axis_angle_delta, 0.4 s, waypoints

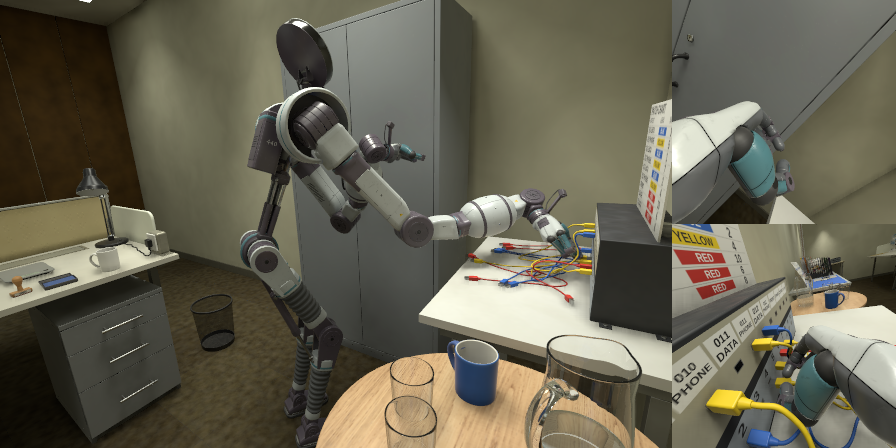R 737 -644 845, 28 -64 -71, -89 -44 4, 1, tips 22 43 134, 27 71 137, 9 56 79. L 534 -140 1159, 85 -40 -34, -42 -91 0, 7, tips 24 -39 133, 27 -78 135, 9 -54 93. Base. Camera -336 -1244 1251, 38 89 -24, 91 -40 -7

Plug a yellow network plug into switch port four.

right position: 0.0 0.1 0.2; rotation: 0.37 0.53 0.76 0.1; gripper: 0.0; thumb: 0.4 1.7 -0.8; index: 0.4 -1.6 -1.0; middle: 0.0 0.0 0.0
left position: 0.0 0.0 0.0; gripper: 0.7; thumb: 0.0 0.0 0.0; index: 0.0 0.0 0.0; middle: 0.0 0.0 0.0
base: 0.0 0.0 0.0
